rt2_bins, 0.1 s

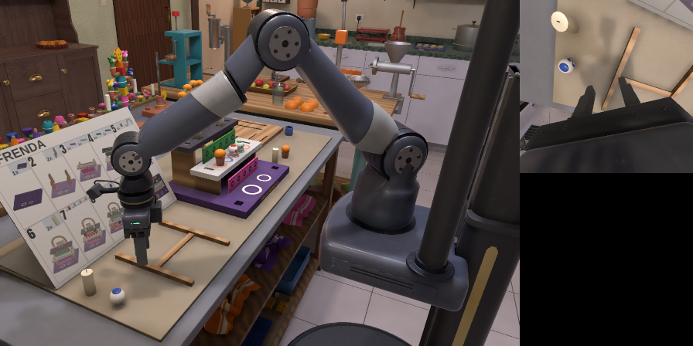R 492 347 80, 0 0 -100, 58 -82 0, 46. Base. Camera 12 855 595, 36 -83 -44, -91 -41 4

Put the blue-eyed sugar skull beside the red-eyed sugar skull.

0 128 127 128 128 128 128 149 128 145 128
